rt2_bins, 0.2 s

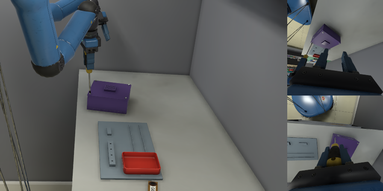R 425 106 213, 11 10 -99, 12 99 11, 31. L 588 329 246, 11 -59 -80, 99 7 9, 44. Base. Camera -185 -1236 735, 51 76 -40, 85 -51 11

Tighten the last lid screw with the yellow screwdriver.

0 128 130 128 135 137 40 255 128 128 128 128 128 128 135 128 128 128
